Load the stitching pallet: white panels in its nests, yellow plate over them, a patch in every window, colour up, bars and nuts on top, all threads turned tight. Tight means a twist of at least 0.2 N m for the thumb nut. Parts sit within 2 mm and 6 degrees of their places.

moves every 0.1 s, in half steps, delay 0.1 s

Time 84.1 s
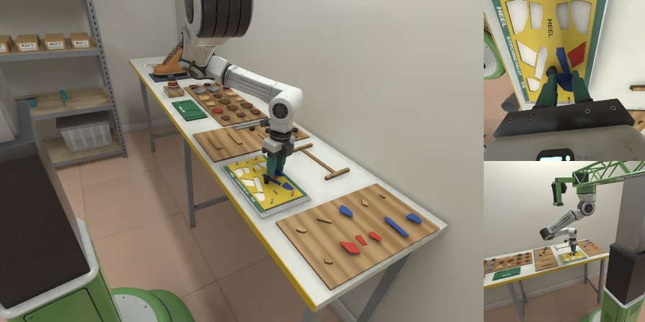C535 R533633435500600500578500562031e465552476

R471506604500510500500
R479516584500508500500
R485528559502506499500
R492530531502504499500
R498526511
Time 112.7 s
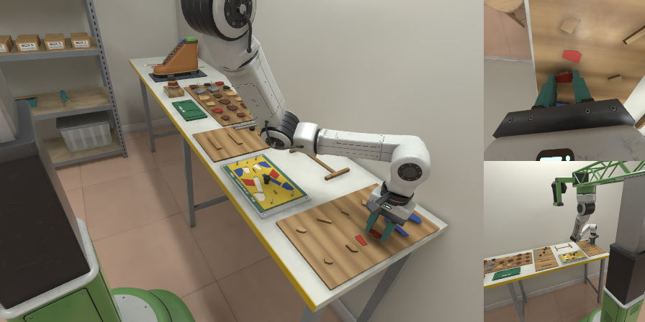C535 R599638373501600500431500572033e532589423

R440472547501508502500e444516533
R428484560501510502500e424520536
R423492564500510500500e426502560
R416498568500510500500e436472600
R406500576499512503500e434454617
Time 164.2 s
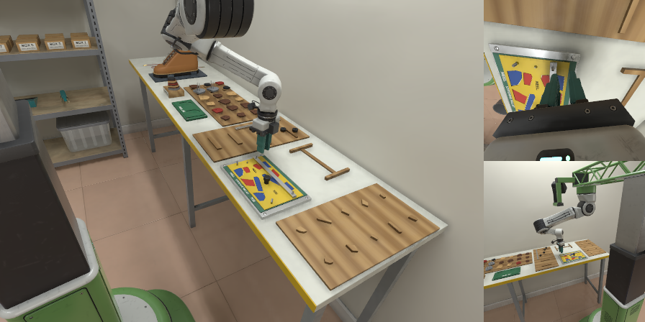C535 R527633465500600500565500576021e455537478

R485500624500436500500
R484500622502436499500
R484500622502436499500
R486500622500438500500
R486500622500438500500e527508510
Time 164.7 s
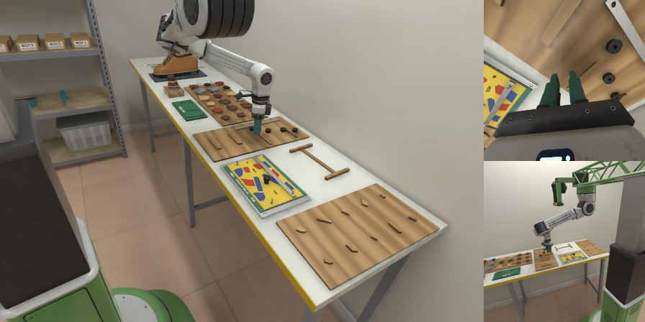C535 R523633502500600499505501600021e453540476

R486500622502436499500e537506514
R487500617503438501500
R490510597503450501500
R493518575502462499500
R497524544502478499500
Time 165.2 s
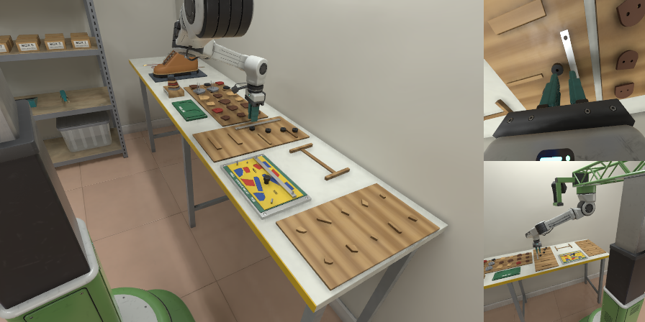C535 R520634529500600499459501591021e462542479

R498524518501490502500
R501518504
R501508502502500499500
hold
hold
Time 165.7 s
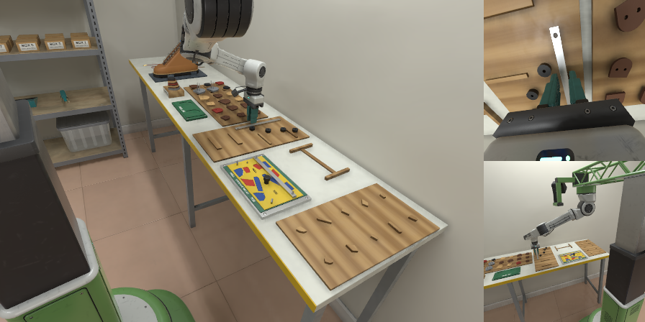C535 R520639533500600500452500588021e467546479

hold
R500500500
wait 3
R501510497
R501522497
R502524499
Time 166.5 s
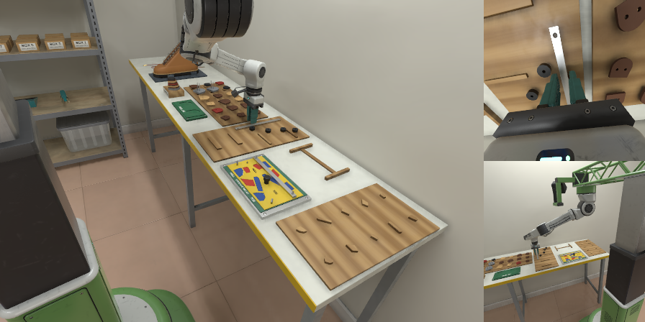C535 R520639533500600500452500588021e467546479

R500520500
R500512500
R500506500
R502502499
hold
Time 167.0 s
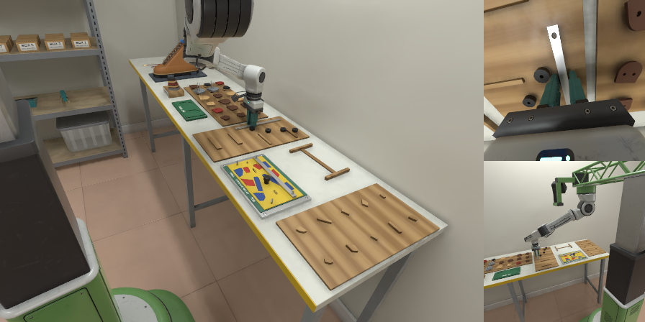C535 R520644533500600500452500588021e470549478

hold
hold
R500500500500500500479
hold
hold
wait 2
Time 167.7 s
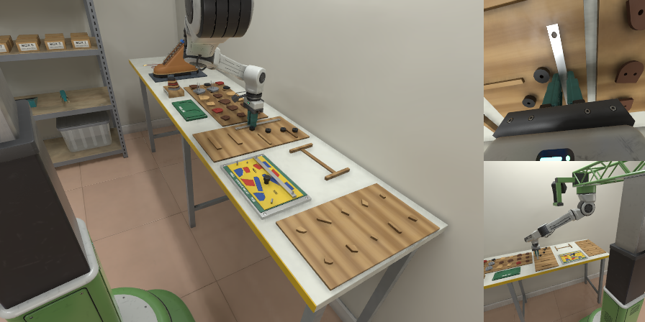C535 R520644533500600500452500588015e470549478

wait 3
R498490501
R497482499
R499468496500502500500e486476509
R501458491500504500500
R499454473500514500500
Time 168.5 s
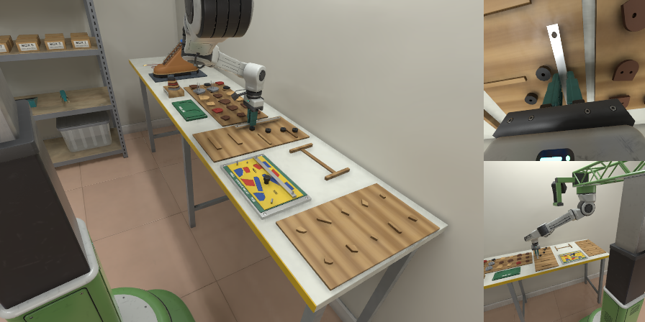C535 R520640532500600500453500588014e466545479

R496462446500524500500
R494476417500538500500
R492488395498548501500e438480482
R492496384498554501500
R493498379498556501500
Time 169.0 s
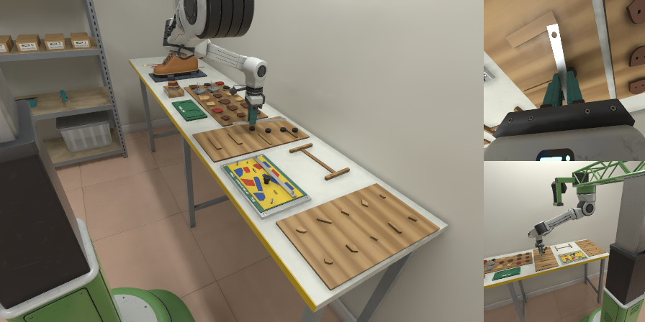C535 R519633516500600501478499598014e454540476

R492500377498556501500
R493500379500556500500e467484486
R493500379499556498500e475484490
R493500379498556501500e483486495
R493500379498554501500e493492498
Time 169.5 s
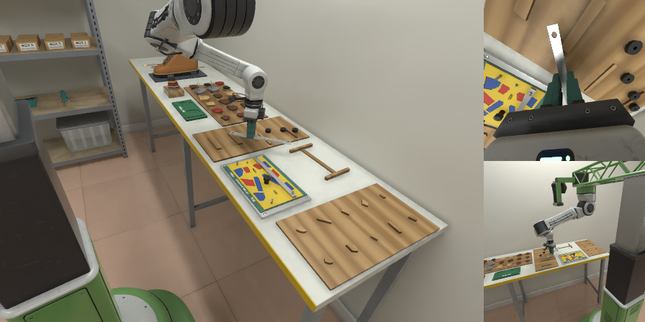C535 R516633480500600501535499594014e443536472

R493498379498554501500e501492504
R493498379500556500500
R492500382500556500500
R492500390498550501500
R493500405498544501500
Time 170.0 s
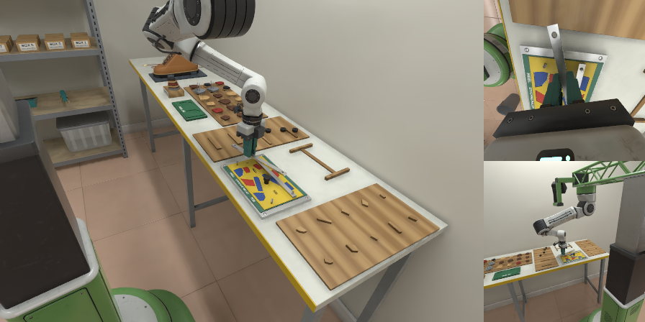C535 R514633448500600501577499564014e446536474

R495502434498530501500
R498504460500516500500
R500510483500506500500
R501514496
R500510500
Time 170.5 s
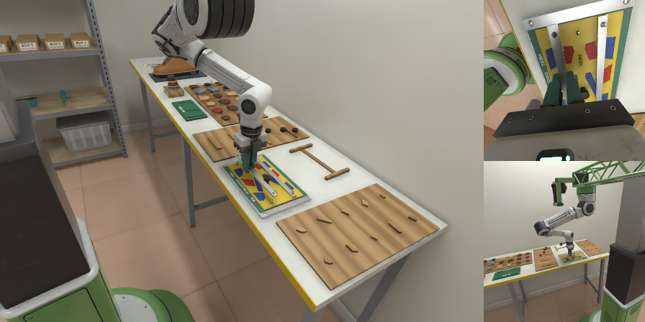C535 R513635435500600500588500548014e450540475

R500504500
R500502500
hold
hold
hold
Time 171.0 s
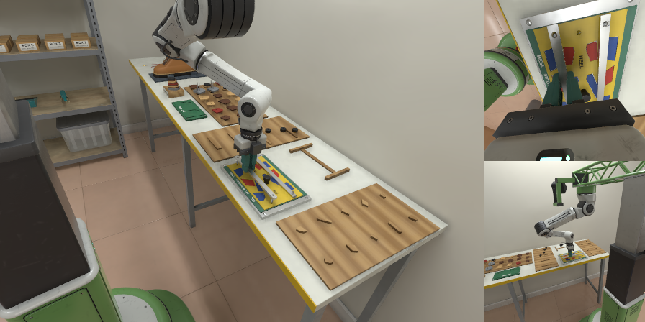C535 R513636435500600500588500548014e450540474

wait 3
R499504498
R497510499
R497514499500502500500
R499514498
R500512500
R500510500
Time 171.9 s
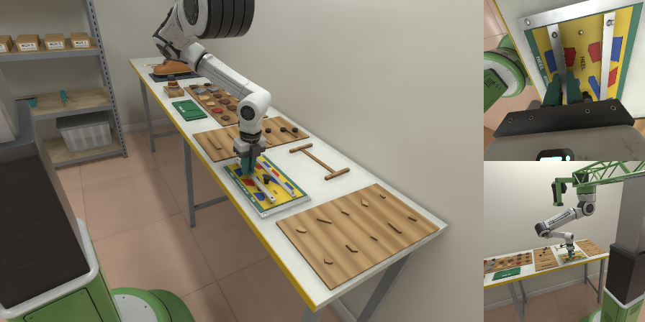C535 R513639435500600500588500547014e450542474

hold
hold
hold
R500502500
R500504500500498500500
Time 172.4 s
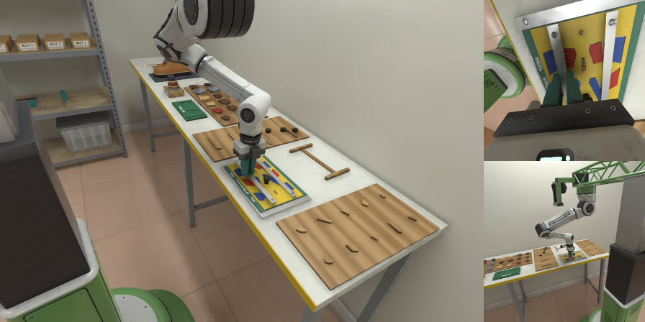C535 R513640435500600500588500547014e451543474

hold
R500502500
hold
R497500499
R499500498
hold
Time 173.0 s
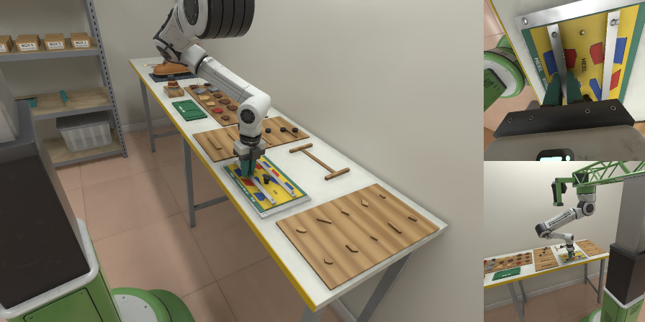C535 R513641435500600500588500548014e450543474

hold
R502498499
R502502499
R500504500
R498504501
R500504500
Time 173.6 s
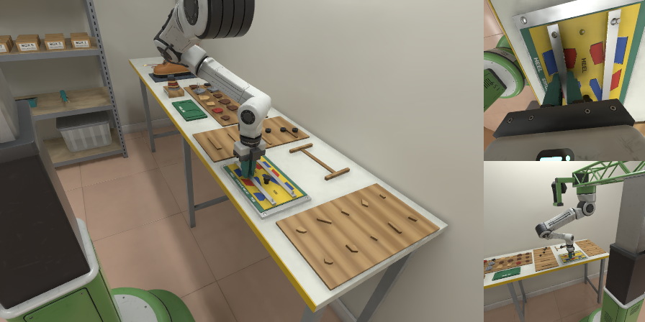C535 R513642435500600500588500548014e451544474

R500502500
hold
hold
R500500500500500500510
R500500500500500500507
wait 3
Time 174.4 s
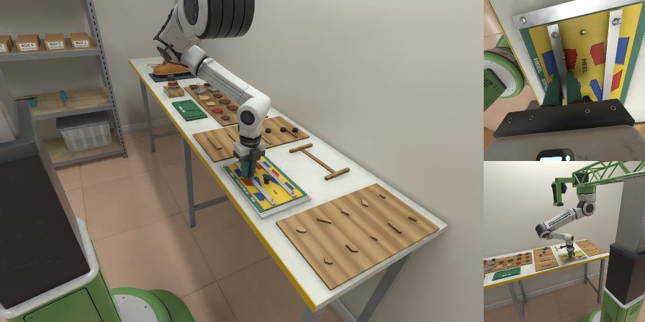C535 R513642435500600500588500548015e451544473

hold
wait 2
R500492500
R500482500500500500515e494492500
R501470508e492482503
R506462521500498500500e494470508
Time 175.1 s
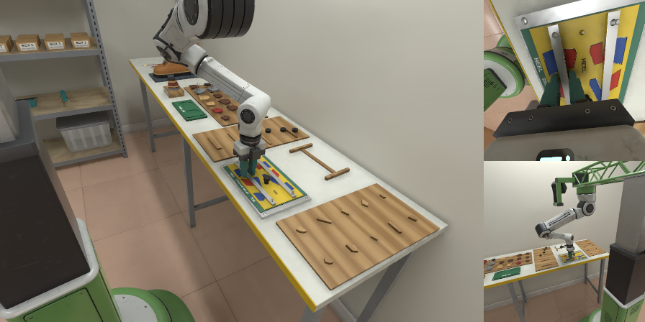C535 R513640435500600500588500548021e450543474

R516464552500496500500e501460515
R524474579500494500500
R530486602500492500500
R533496616500492500500
R535500621500492500500
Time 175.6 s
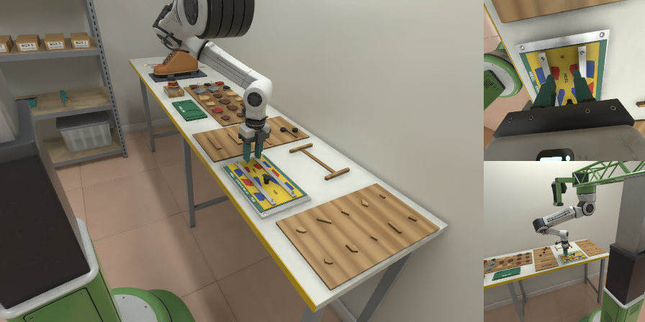C535 R518633451500600500585500552036e451533477

R535500621500492500500
R535498621500490500500
R535498621502490499500
R534500619501492497500
R534500619499492498500
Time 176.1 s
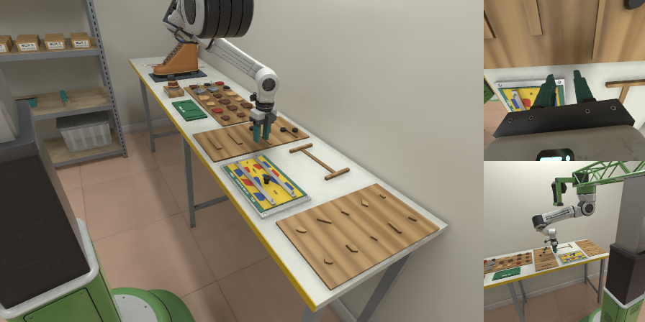C535 R528633487500600500580500560036e460530482

R534500618500490500500
R532500614502492499500
R527504592502494499500
R520510567503494501500
R512516538e533512503
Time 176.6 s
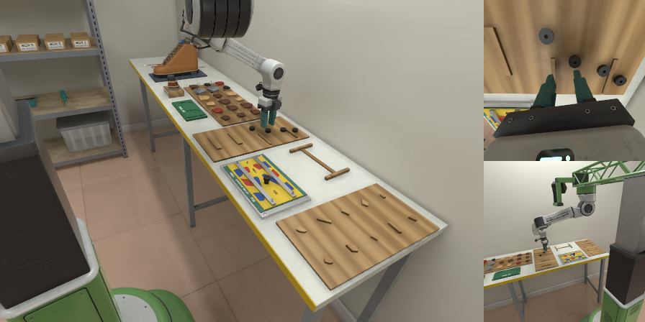C535 R537633516500600499576500565036e473535484

R504520516e517510500
R499516504e506510498
Re502506499
R499502498
hold
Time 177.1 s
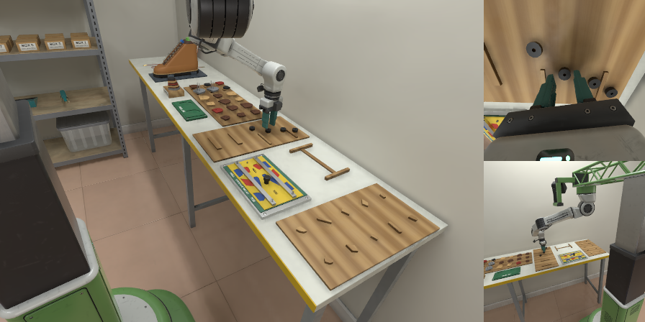C535 R538637519500600500575500566036e475537484

hold
R500500500
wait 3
R500510500
R500520500
R500524500
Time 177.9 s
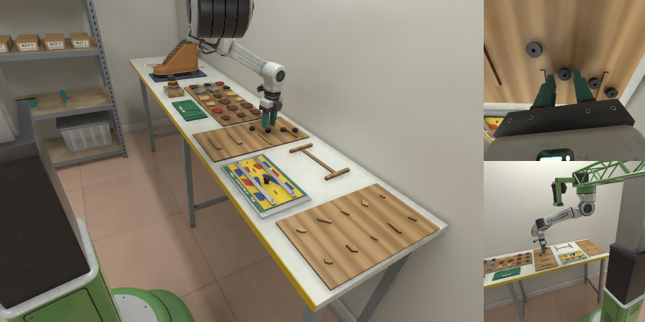C535 R538638519500600500575500566036e476539484

R500520500
R500514500
R500508500
hold
hold
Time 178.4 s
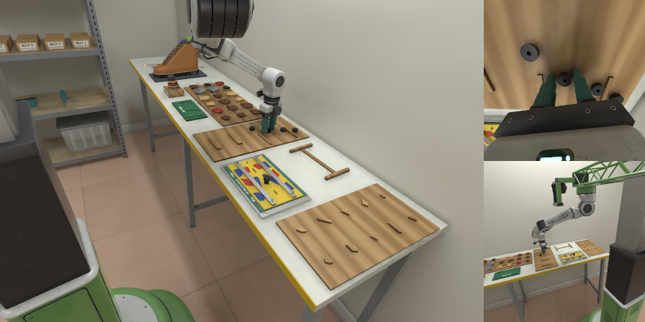C535 R538643519500600500575500566036e477542483

R500498500500498500464
hold
hold
hold
hold
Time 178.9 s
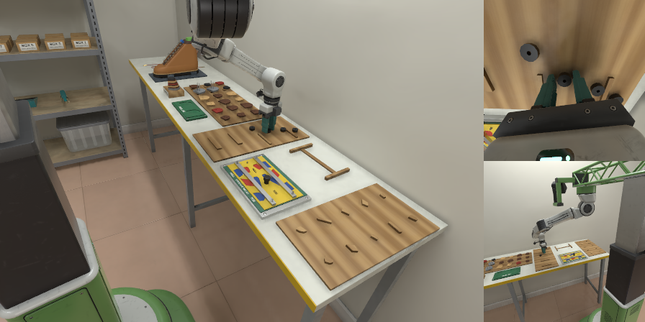C535 R538643519500600500575500567029e477541483

hold
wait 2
R500492500
R499482498
R499466492500498500500e487472507
R495458480500494500500e477464506
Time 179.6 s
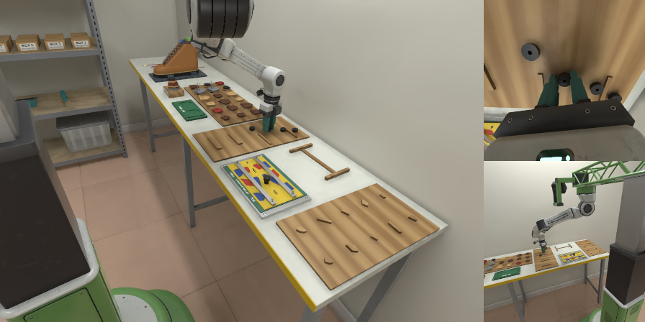C535 R538641519500600500575500567026e476540483

R486458456499482498500e461464503
R480466426497470499500
R473480401498460501500
R468492386498454501500
R468498380498452501500
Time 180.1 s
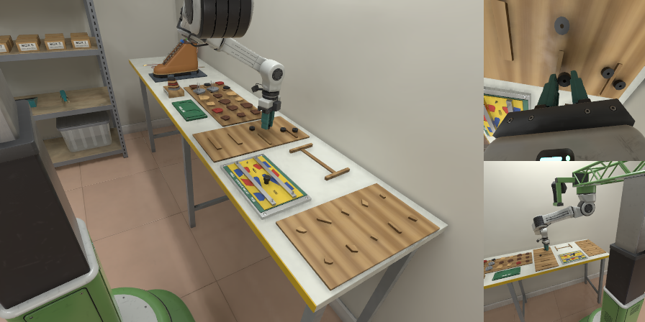C535 R533632501500600500556499583026e462531482

R466498381498452501500e454494485
R468500380500450500500e460504483
R466500382500452500500
R472500398498458501500
R478500421498466501500
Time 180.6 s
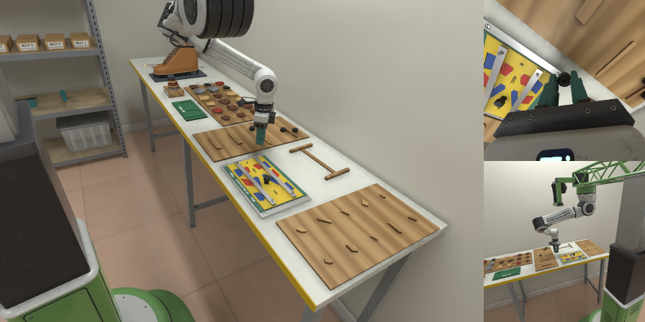C535 R524631470501600501514499599026e450534477

R489502451498480501500
R494504477498492501500
R497508492
R499512498500498500500
R500510500
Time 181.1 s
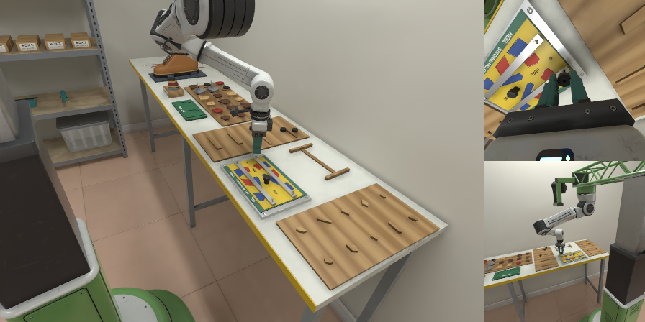C535 R521632460500600500501500600026e448537475

R500506500
hold
hold
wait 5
R500502500
R500506500
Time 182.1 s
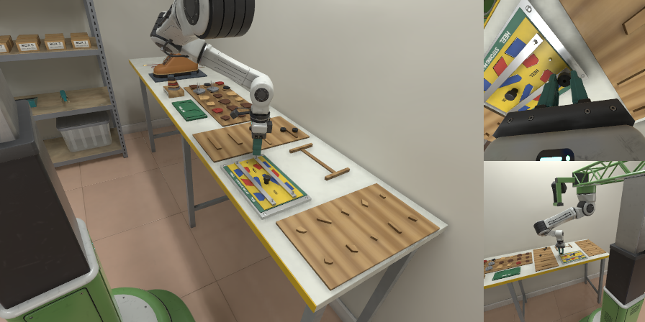C535 R521634460500600500501500600026e448538474

R499508498
R499508498500504500500
R500508500500516500500
R500508500500530500500
R500508500500544500500
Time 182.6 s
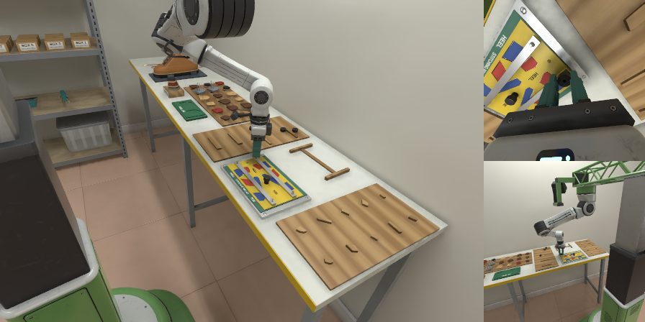C535 R521636460500600500509500600026e449539475

R500506500500548500500
R500504500500532500500
hold
hold
R500504500500500500510
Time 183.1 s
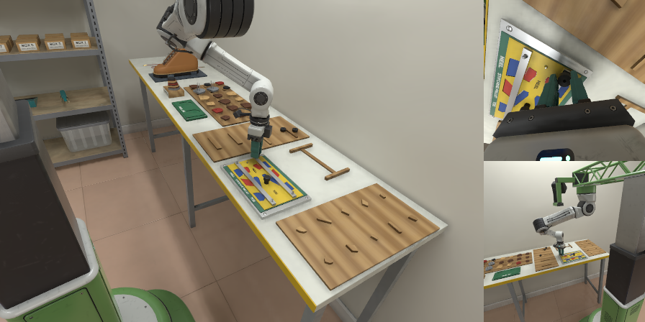C535 R521637460500600500536500593026e453535478

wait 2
R499504496
R502504493
R517502488500498500496
R531500487
R528500496
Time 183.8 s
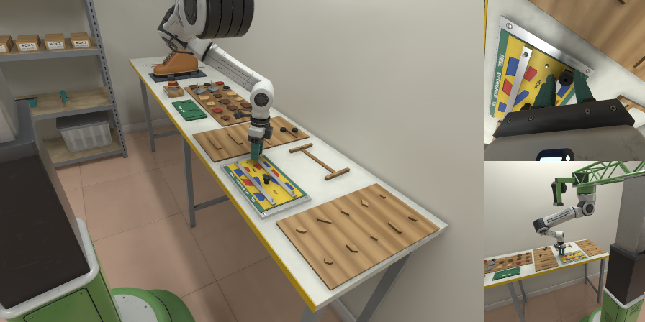C535 R522638459500600500535500594036e454536478

R508500510
R468500522
R437500527
R445500518
R478500499
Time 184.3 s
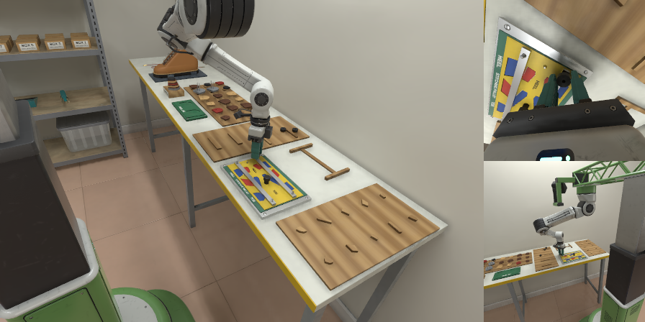C535 R518638462500600499535501594027e449534476

R529500479
R563500473
R555500482
R520500501e522500509
R469500522
